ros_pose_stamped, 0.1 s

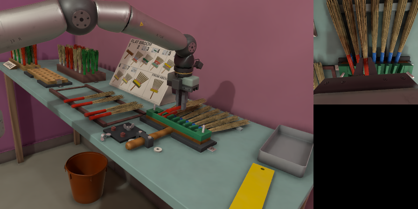R 716 280 78, 7 6 -100, 66 -75 0, 12. Camera 513 -521 373, 13 93 -34, 99 -11 8
pose: {position: {x: 0.7160, y: 0.2805, z: 0.0783}, orientation: {x: -0.934, y: -0.355, z: -0.041, w: 0.017}}
gripper: {position: 0.0124}

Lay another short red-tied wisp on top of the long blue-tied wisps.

pose: {position: {x: 0.7178, y: 0.2795, z: 0.0761}, orientation: {x: -0.932, y: -0.359, z: -0.041, w: 0.017}}
gripper: {position: 0.0004}
